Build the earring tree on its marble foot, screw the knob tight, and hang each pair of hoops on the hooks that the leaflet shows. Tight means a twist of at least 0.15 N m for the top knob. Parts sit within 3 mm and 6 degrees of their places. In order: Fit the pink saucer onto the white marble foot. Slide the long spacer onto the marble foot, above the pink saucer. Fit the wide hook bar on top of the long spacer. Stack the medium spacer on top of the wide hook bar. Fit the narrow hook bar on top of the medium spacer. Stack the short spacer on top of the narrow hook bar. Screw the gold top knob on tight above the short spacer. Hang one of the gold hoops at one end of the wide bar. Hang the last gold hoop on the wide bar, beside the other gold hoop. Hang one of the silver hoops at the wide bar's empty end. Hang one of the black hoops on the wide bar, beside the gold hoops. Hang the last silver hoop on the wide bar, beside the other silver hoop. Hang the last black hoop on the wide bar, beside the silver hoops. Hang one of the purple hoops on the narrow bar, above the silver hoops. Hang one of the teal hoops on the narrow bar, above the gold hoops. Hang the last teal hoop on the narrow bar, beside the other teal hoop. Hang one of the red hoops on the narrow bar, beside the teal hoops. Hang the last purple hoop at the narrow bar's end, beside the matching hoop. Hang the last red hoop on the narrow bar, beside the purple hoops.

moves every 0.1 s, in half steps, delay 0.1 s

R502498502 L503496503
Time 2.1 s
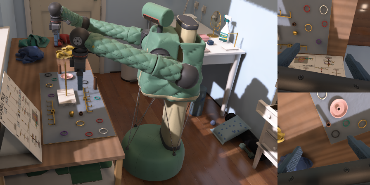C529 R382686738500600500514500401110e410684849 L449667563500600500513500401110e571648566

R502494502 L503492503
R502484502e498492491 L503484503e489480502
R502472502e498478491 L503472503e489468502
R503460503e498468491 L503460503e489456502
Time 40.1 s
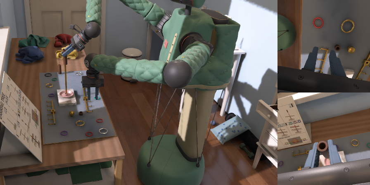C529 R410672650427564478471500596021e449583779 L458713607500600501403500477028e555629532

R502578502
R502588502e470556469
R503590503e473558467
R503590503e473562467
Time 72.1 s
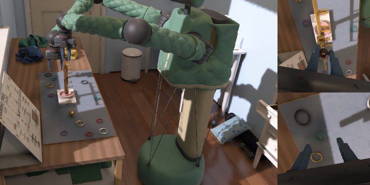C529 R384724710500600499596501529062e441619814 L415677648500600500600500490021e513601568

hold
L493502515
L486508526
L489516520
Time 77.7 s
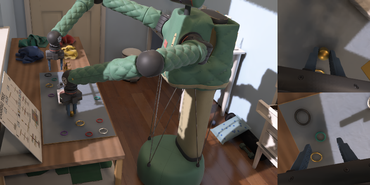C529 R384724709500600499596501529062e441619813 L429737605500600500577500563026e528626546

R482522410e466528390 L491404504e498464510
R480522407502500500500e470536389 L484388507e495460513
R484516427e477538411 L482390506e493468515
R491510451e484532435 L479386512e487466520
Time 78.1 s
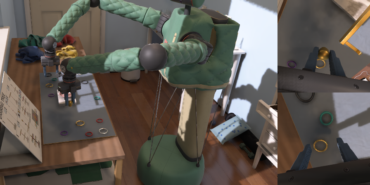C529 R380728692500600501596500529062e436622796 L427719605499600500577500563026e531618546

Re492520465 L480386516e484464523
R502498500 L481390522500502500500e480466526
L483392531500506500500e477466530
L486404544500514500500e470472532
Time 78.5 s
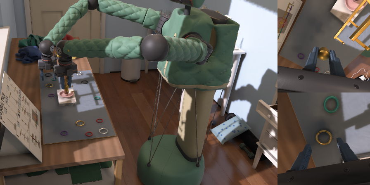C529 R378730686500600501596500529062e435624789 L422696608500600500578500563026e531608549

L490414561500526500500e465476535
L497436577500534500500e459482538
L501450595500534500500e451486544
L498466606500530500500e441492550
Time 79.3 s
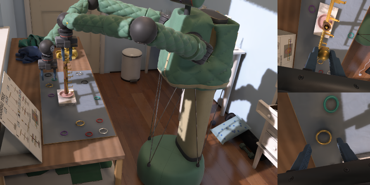C529 R378730686500600500596500529062e435624789 L417673642500600500595500532026e518597566

L492502517e473512520
Le484516507
hold
hold
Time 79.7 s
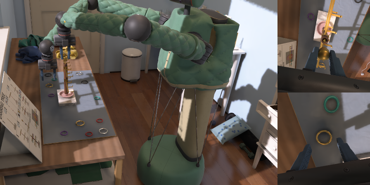C529 R378730686500600500596500529062e435624789 L414675647500600500596500529026e514597570

hold
hold
R500498502
hold
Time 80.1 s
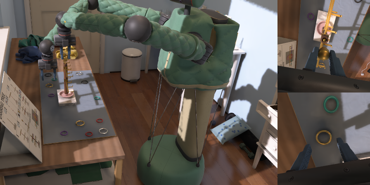C529 R378730686500600500596500529062e435624789 L415675647500600500596500529026e513598569

hold
hold
L497498514
L492498525
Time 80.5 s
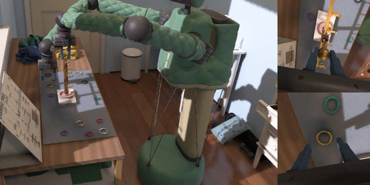C529 R378730686500600500596500529062e435624789 L415674647500600500596500529026e513598569

L492504525
L497510514
L501514506
L502512500
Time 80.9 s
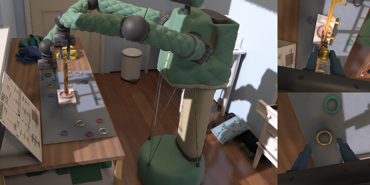C529 R378730686500600500596500529062e435624789 L413677652500600500596500529026e510599572

L502512498
L504512501e486514507
L504508501
L502500500500506502500
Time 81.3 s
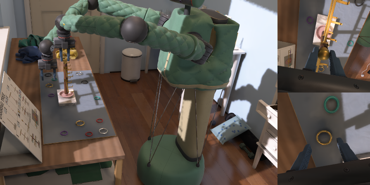C529 R378730686500600500596500529062e435624789 L413680651500600500596500529026e510600572

L502500500500544500500
R502498500 L502500500500582500500e484538496
L502500500500602500500
L502500500500608500500e485542494
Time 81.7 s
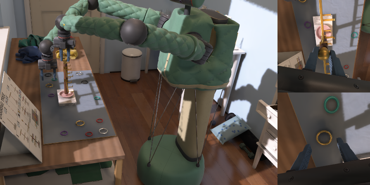C529 R378730686500600500596500529062e435624789 L413680651500600500599500489026e509602571

L502500500500606500500
L502500500500608500500e484540496
L502500500500608500500
L502500500500608500500e486536499
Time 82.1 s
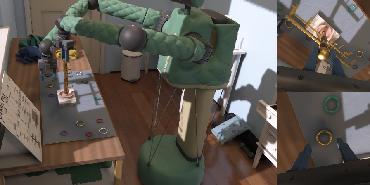C529 R378730686500600500596500529062e435624789 L413680651500600500563500422026e508608569

L500500500500608500500
L500500500500606500500e485534501
L500500500500606500500
L500500502500608502500e485532503
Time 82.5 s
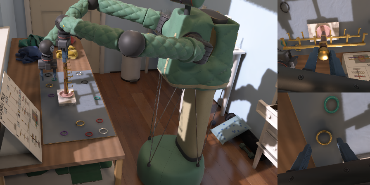C529 R378730686500600500596500529062e435624789 L413680651500600500499500400026e508614567

L502500502500608502500
L502500502500608500500e485532505
L500500502500608500500
L501500504500608502500e484530507
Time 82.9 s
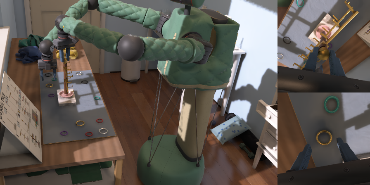C529 R378730686500600500596500529062e435624789 L413680651500600500422500437026e507618566

L502500502500608500500
L501500504500606500500e487528505
L501500504500608500500
L501500504500606500500e486526507
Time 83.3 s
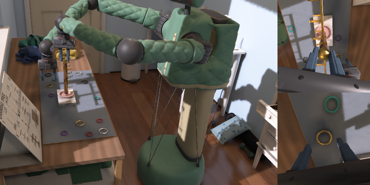C529 R378730686500600500596500529062e435624789 L413680651500600500400500510026e506622565

L503500505502608500500
L503500505500606500500e486528507
L503500505500608500500
L503500505500608500500e488526506
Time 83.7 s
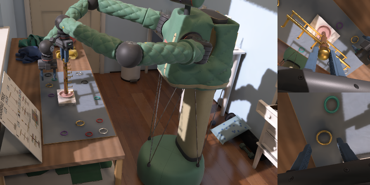C529 R378730686500600500596500529062e435624789 L412680651499600499437500578026e506626565

L503500503500606500500
L503500503500606500500e488522508
L503500503500606500500
L505500503500602500500e488522508
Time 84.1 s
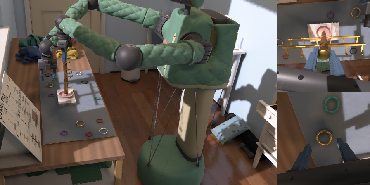C529 R378730686500600500596500529062e435624789 L412680651499600500510500599026e505629565

L503500503500566500500
L503500503
hold
hold
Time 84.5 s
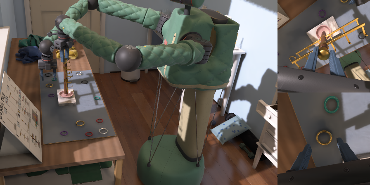C529 R378730686500600500596500529062e435624789 L412680651499600500547500588026e505630565

L503500503500500500512
hold
hold
hold
hold
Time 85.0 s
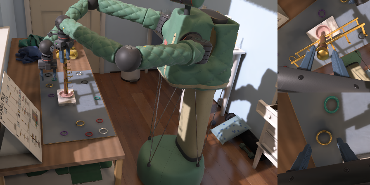C529 R378730686500600500596500529062e435624789 L413680652499600500547500588038e505630565

hold
L502496498500476500500
L502496498500434500500e492500508
L504496499500404500500
L504496501500394500500e491494510
